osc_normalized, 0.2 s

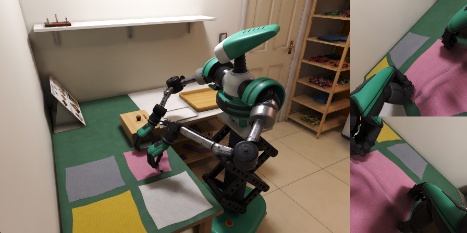R 535 -111 22, 0 0 -100, 99 16 0, 70, tips 14 4 124, 21 90 125, 4 89 126, -13 90 122, -28 91 109. L 538 84 51, -1 1 -100, -99 12 1, 0, tips 14 -44 122, 22 -53 126, 3 -50 125, -13 -51 121, -27 -53 110. Base. Camera 801 1001 815, -33 -82 -47, -93 37 0

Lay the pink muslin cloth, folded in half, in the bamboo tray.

[-0.004, 0.001, -0.015, 0.000, 0.000, 0.000, -0.46, 0.000, 0.000, 0.000, 0.000, 0.000, 0.000, 0.000, 0.000, 0.000, 0.000, 0.000, 0.000, 0.000, 0.000, 0.000, 0.000, 0.000, 0.000, 0.000, 0.000, 0.000, 1.00, 0.000, 0.000, 0.000, 0.000, 0.000, 0.000, 0.000, 0.000, 0.000, 0.000, 0.000, 0.000, 0.000, 0.000, 0.000, 0.000, 0.000, 0.000]
